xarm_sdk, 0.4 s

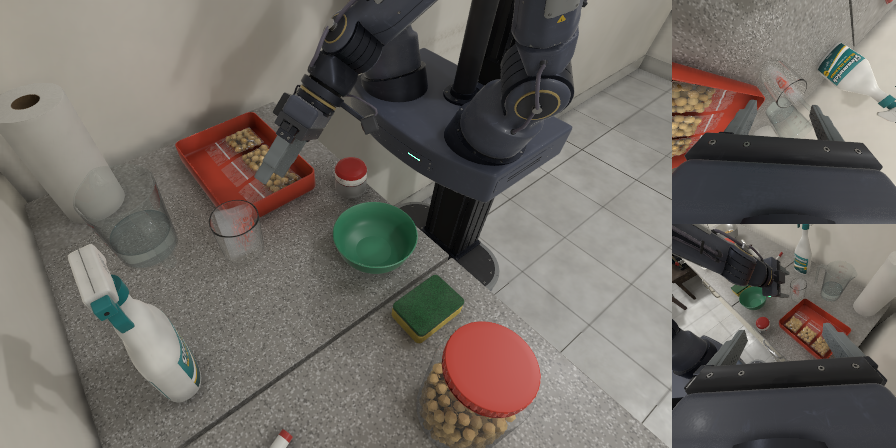R 293 -157 334, 55 60 -58, 74 -67 2, 110. L 516 68 144, 70 0 -71, 59 54 59, 77. Camera 711 517 579, -37 -53 -77, -80 59 -2
right.set_servo_cartesian([293.1, -156.9, 334.1, 178.4, -54.5, 49.0])
right.set_gripper_position(850)
left.set_servo_cartesian([516.3, 68.0, 143.9, 140.1, 22.4, 114.7])
left.set_gripper_position(591)

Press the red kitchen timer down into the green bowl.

right.set_servo_cartesian([292.8, -156.8, 334.2, 178.3, -54.5, 49.1])
left.set_servo_cartesian([450.9, 63.0, 143.6, 133.7, 0.6, 93.5])
